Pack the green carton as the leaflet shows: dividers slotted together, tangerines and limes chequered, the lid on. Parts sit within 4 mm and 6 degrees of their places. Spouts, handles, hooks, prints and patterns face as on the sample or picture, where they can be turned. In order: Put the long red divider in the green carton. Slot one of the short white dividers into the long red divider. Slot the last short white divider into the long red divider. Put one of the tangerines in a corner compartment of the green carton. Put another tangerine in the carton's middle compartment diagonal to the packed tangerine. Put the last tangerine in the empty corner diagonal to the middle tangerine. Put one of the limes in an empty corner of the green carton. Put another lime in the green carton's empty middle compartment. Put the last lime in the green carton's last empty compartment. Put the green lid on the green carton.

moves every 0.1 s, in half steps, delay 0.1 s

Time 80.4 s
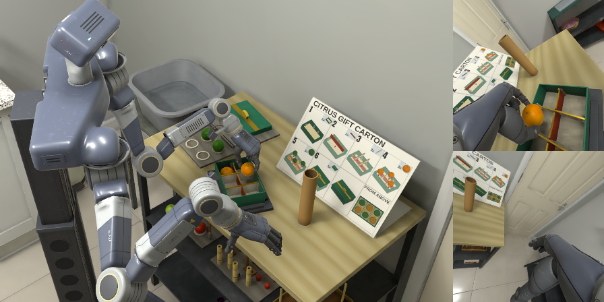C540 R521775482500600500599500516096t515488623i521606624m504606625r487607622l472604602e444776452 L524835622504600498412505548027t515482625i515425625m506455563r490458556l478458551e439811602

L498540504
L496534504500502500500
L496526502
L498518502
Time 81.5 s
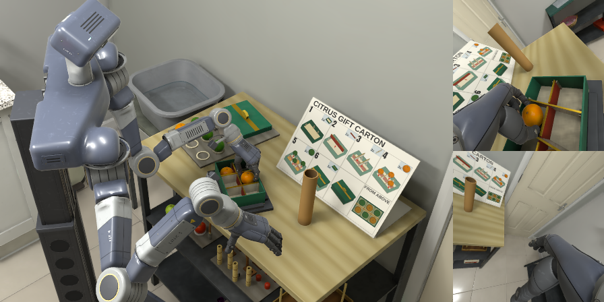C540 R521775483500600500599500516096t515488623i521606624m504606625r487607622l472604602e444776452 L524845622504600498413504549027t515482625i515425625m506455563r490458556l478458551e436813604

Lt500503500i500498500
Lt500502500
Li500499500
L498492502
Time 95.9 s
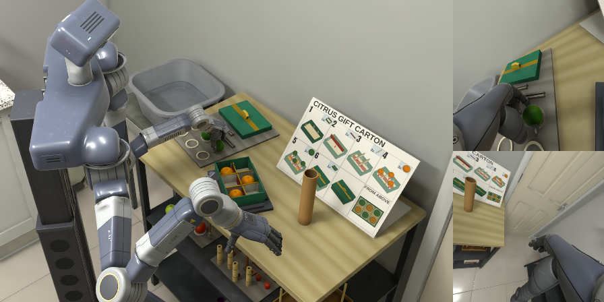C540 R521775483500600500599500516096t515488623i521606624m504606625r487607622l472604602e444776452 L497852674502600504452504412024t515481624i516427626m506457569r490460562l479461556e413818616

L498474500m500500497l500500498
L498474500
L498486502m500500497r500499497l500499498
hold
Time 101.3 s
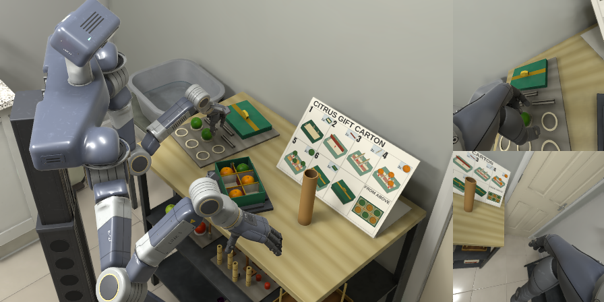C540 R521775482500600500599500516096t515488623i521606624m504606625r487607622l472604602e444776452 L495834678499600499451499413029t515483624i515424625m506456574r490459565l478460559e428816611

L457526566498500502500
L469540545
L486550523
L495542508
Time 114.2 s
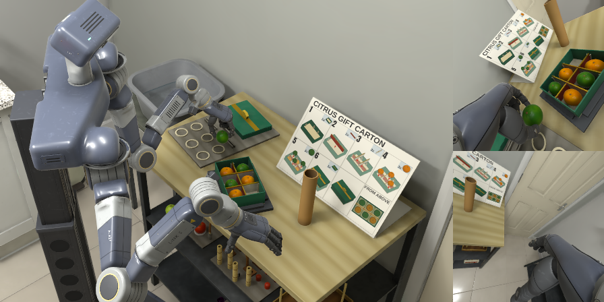C540 R521775483500600500599500516096t515488623i521606624m504606625r487607622l472604602e444776452 L502828656504600500401504510025t515481624i515426625m507455563r490458556l478459551e431816614

L550500407500520498500
L550500407498520498500e508494479
L548500408498522500500
L548500406500522500500
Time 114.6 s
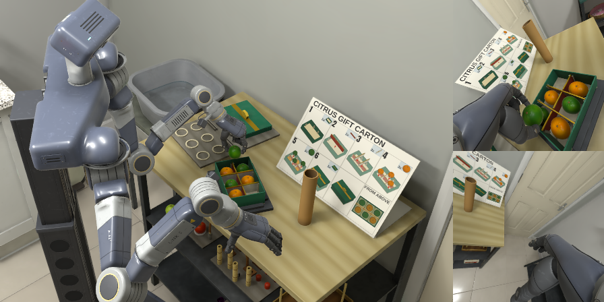C540 R521775483500600500599500516096t515488623i521606624m504606625r487607622l472604602e444776452 L514828634504600499404504526025t515481624i515426625m507455563r490458556l478459551e431815610

L548500408500522498500
L543500414500520498500
L540502422498518500500
L530514441498516500500
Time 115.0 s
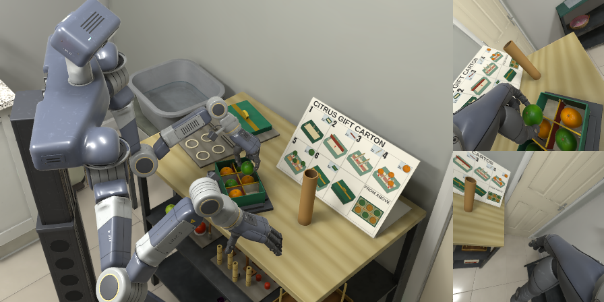C540 R521775482500600500599500516096t515488623i521606624m504606625r487607622l472604602e444776452 L523828616504600499408504540025t515481624i515426625m507455563r490458556l478459551e435813606

L515532467500512498500
L505532486500508498500
L498516498
hold
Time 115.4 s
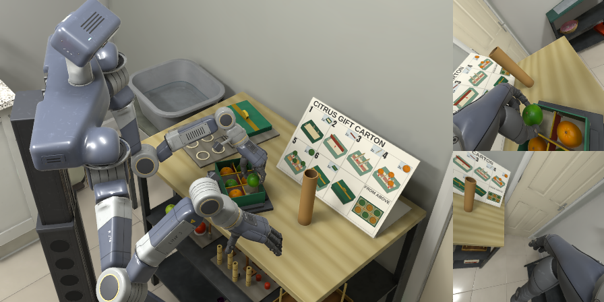C540 R521776482500600500599500516096t515488623i521606624m504606625r487607622l472604602e444776452 L528834607504600498413504549025t515481625i515426625m507455563r490458556l478459551e437813605

hold
hold
L498518502e496500496
L498538504
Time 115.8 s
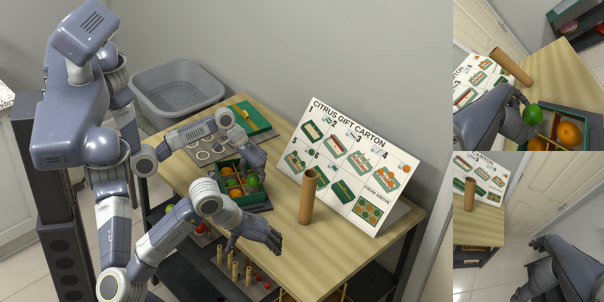C540 R521775482500600500599500516096t515488623i521606624m504606625r487607622l472604602e444776452 L528835607504600498413505549025t515481625i515426625m507455563r490458556l478459551e436813605

L498542504
L498534504
L498526502
L498518502
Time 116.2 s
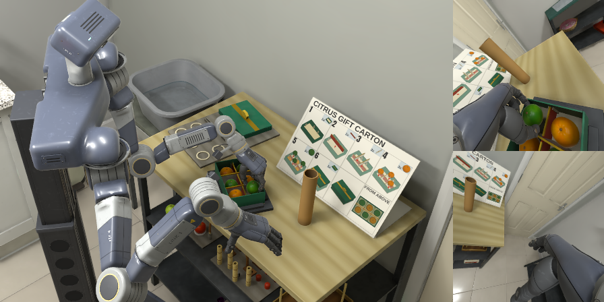C540 R521775483500600500599500516096t515488623i521606624m504606625r487607622l472604602e444776452 L528843607504600498413504549025t515481625i515426625m507455563r490458556l478459551e434814606

L498508502
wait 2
Lt501491499i501508499
Lt500499500i500501500
Lt500501500i500498500
Lt500502500i500498500
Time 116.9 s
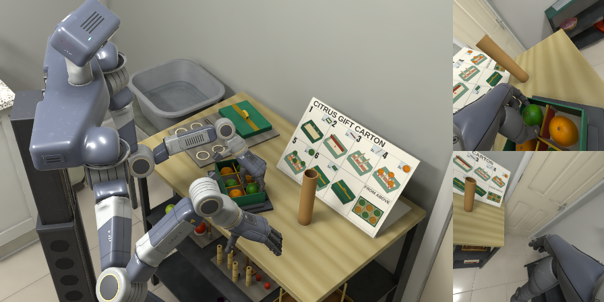C540 R521775483500600500599500516096t515488623i521606624m504606625r487607622l472604602e444776452 L528845607504600498413504549026t515482625i515426625m507455563r490458556l478459551e433814606

Li500499500
hold
L498494502t500501500
L498482502
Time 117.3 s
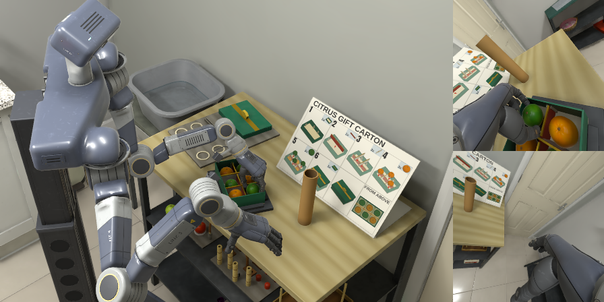C540 R521775482500600500599500516096t515488623i521606624m504606625r487607622l472604602e444776452 L528845607504600498413504549029t516483625i515423626m507455563r490458556l478459551e433814606

L498464502
L498444502m500501504r500500503l500501501
L496440520500494500500m500502507r500501504l501502505
L495450550500486502500m500502508r501503505l500501504
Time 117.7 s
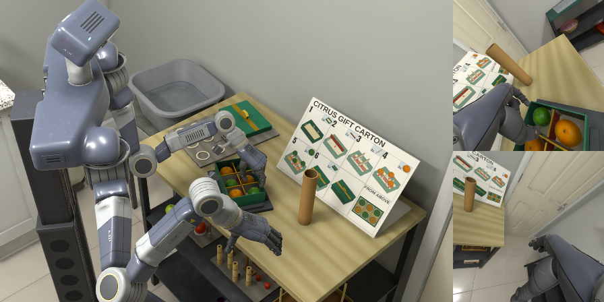C540 R521775483500600500599500516096t515488623i521606624m504606625r487607622l472604602e444776452 L528838607504600498413505549029t516483625i515423626m507456564r490458556l478459551e435813605

L495470570500480502500t499500500m500500506r500501506l500501503
L494488578500480500500m500499504l500500502e516494504
L495500572500484500500m500499503r500499503
L496504562500486500500r500500502l501500502
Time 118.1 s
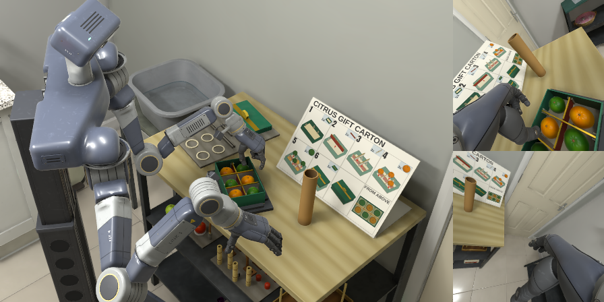C540 R521775483500600500599500516096t515488623i521606624m504606625r487607622l472604602e444776452 L528831623504600499407504535029t515484625i515423626m507457573r490460564l478460556e439812606

L496504544500490500500r500500502
Ll500500502
L498498504r500500501l500500502
hold
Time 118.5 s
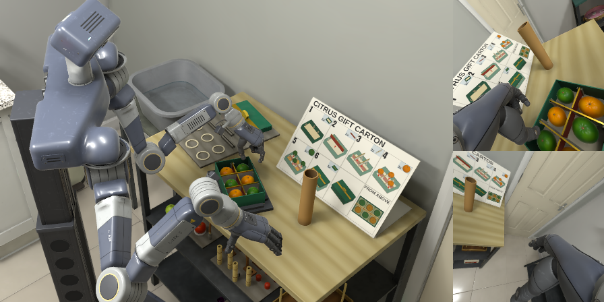C540 R521775483500600500599500516096t515488623i521606624m504606625r487607622l472604602e444776452 L527831630504600499405504530029t515484625i515423626m507456574r490459566l478460558e440811607

hold
Lt505498500i500496500m500500501
Lt528485498i501478498m499501515r500501505l500500501
Lt549462486i505458490m497472546r499493532l500500516
Lt549442469i508449480m497419544r494453553l493478541
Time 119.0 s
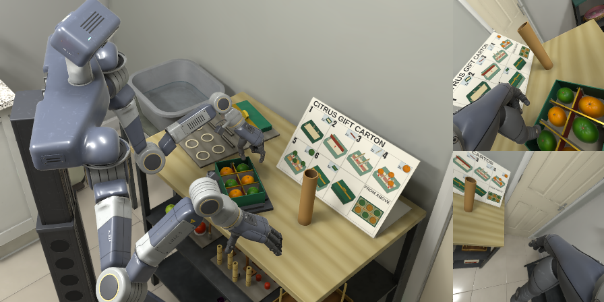C540 R521775482500600500599500516096t515488623i521606624m504606625r487607622l472604602e444776452 L527831630504600499405504530029t518483625i515421626m507457575r490460566l478460559e441811607

Lt522434456i508459478m499398515r494408534l481435537
Lt493445460i507475482m501421487r494408503l479423512
Lt484467476i504488489l487441488
Lt490487490i503496496m500492494r499484490l496477487
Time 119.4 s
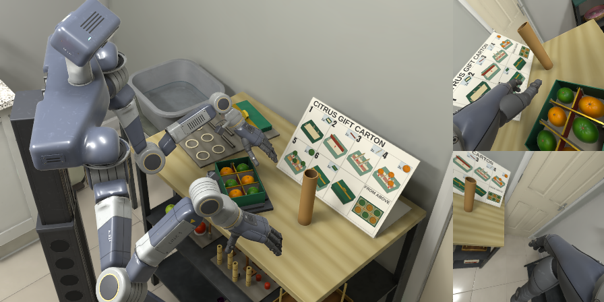C540 R521775482500600500599500516096t515488623i521606624m504606625r487607622l472604602e444776452 L527831630504600499405504530034t569410584i524363603m504361614r484379615l462405604e441811607

Lt497503505i502506506m500525514r500506504l500495496
Lt494512514i503515513m500580512r503553517l502518511
Lt485518518i502526519m501603472r506593490l512562509
Lt477520516m501578445r507587452l519579476
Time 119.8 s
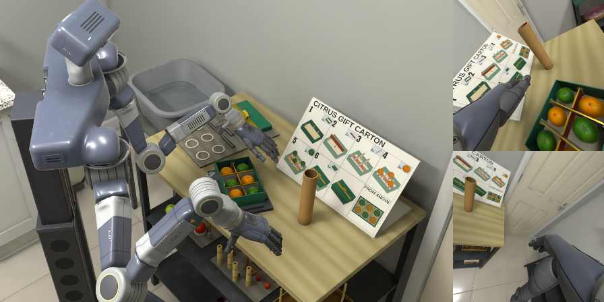C540 R521775483500600500599500516096t515488623i521606624m504606625r487607622l472604602e444776452 L527831630504600499405504530013t557402581i528365605m504384624r484377614l459386593e441811607

Lt481514509m501531449r504548443l514558454
Li500508504l509520457
Lt497501498i500506503m500500493l503501483
Lt500501499i500504502m500499494r500499494l501499495
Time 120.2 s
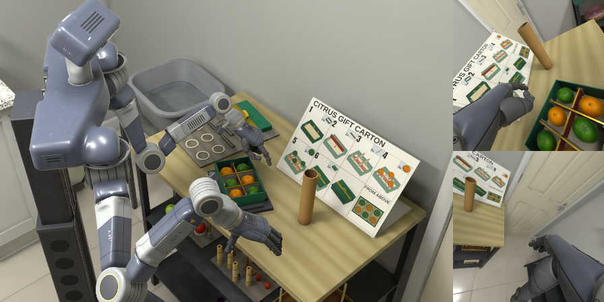C540 R521775483500600500599500516096t515488623i521606624m504606625r487607622l472604602e444776452 L527831630504600499405504530000t534421596i529386619m505461570r490464565l477463561e441811607

L493504487502500504500t500501499l500499497
L484514464503500510500
L475522447505500513500t500501500r500499498l500500499
L474524441505500513500t499500500
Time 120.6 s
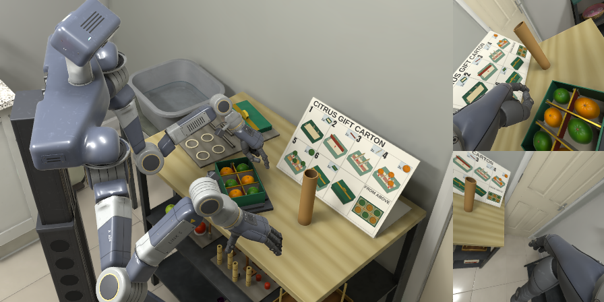C540 R521775483500600500599500516096t515488623i521606624m504606625r487607622l472604602e444776452 L526833626500600500405500530000t533422595i529390621m505460564r490463560l478462555e439812607

L476524441505500515500
L477524447503500514500
L484528464501500510500
L491534485501500506500
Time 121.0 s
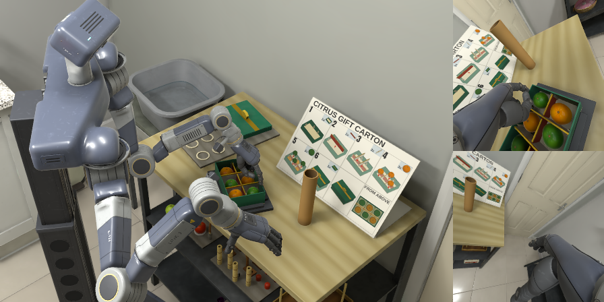C540 R521775482500600500599500516096t515488623i521606624m504606625r487607622l472604602e444776452 L520838613489599503405489530000t532422595i529390621m505460564r490462558l478462555e433814605

L496532496
L498526500
L496516504
L493506505
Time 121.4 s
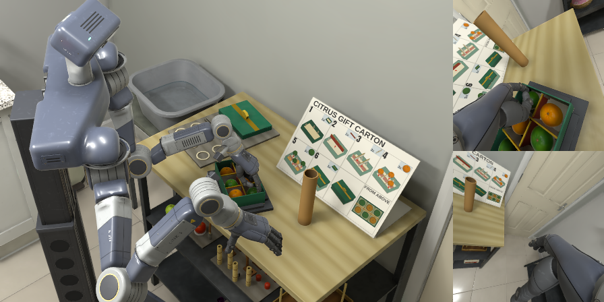C540 R521775483500600500599500516096t515488623i521606624m504606625r487607622l472604602e444776452 L520845611487599504406486530000t532422595i529390621m505460564r490462558l478462555e431814606

L493502505
Li500502501
L498492504i499503501
L498478502e513494487
